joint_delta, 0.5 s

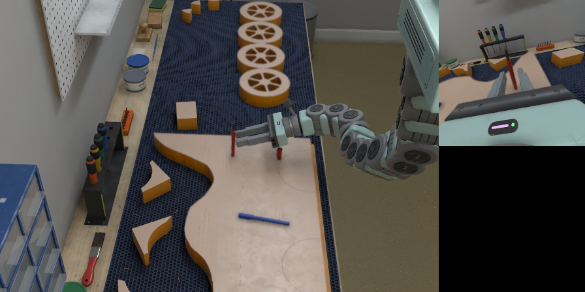R joints 13 8 -12 14 51 -30 -100, 554 385 122, -8 96 -27, 100 8 0, 32. Torso joints 531. Base. Camera -851 383 1269, 77 4 -64, 5 -100 0

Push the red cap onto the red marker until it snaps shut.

R409504554505607507520500 B500500500
